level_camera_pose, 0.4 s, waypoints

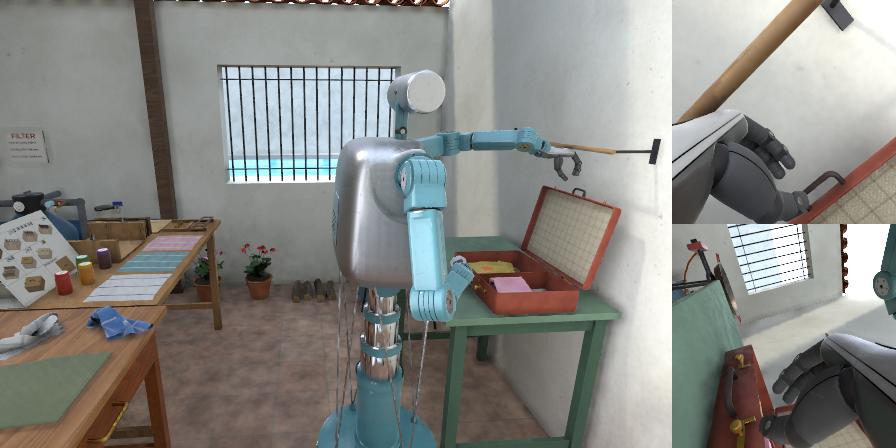R 465 563 1304, 56 66 50, -7 -56 82, 26, tips 15 27 124, 21 67 125, 4 67 125. L 873 227 1468, 44 90 3, -89 44 -7, 26, tips 15 -27 124, 21 -68 125, 4 -68 125. Base. Camera 682, 0 27 96, 100 0 0
R616641576556566550493444582026t500500500i500500500m500500500 L718557617544590503411544493026t500500500i500500500m500500500 B500500500

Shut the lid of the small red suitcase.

Ri500501501 L720561617543590503410543493021t500496499i500502500m500502500
